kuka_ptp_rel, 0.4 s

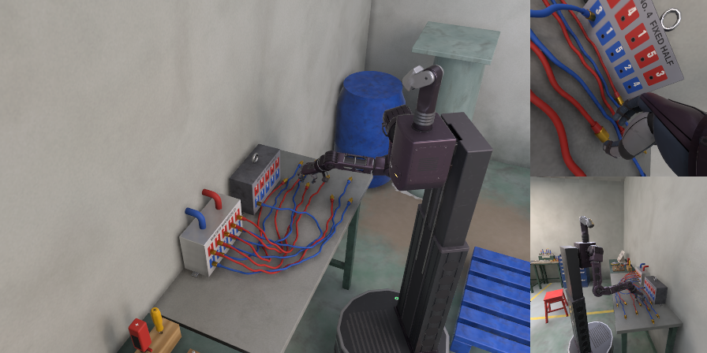R joints -16 17 22 105 -1 -57 8, 348 -419 46, -6 -29 -96, 92 -39 6, 33, tips 13 17 104, 20 62 105, 5 62 105, -9 34 56, -18 33 50. Torso joints 815. Base. Camera 683 1366 1508, -6 -78 -62, -99 10 -3

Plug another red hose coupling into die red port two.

PTP_REL {A1 1.51, A2 -1.59, A3 -0.96, A4 -5.72, A5 -3.65, A6 4.56, A7 1.06}
GRIP(33.6)
